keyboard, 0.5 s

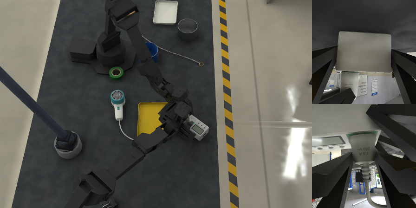R 84 1384 810, 52 58 62, -75 -4 66, 23. L 82 1425 833, 59 60 -54, 67 0 74, 55. Camera 1454, -3 84 54, 100 3 0

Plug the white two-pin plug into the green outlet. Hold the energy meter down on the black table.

R> d2 r7 i1 z15 L> a3 f8 w2 i1 e1 j1 z11
